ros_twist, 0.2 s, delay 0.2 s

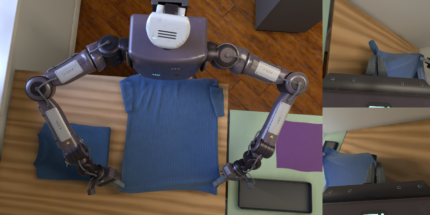R 636 -182 910, 46 65 -60, 39 -76 -52, 3. L 608 261 903, 59 -60 -53, -15 -73 66, 3. Base. Camera 430 -15 2074, -14 0 -99, -5 100 1

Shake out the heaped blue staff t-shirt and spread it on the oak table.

right_twist: {linear: {x: -0.001, y: 0.001, z: 0.001}, angular: {x: 0.00, y: 0.00, z: 0.00}}
right_gripper: {position: 0.000}
left_twist: {linear: {x: -0.001, y: 0.001, z: 0.000}, angular: {x: 0.00, y: 0.00, z: 0.00}}
left_gripper: {position: 0.004}
cmd_vel: {linear: {x: -0.003, y: 0.000}, angular: {z: 0.00}}
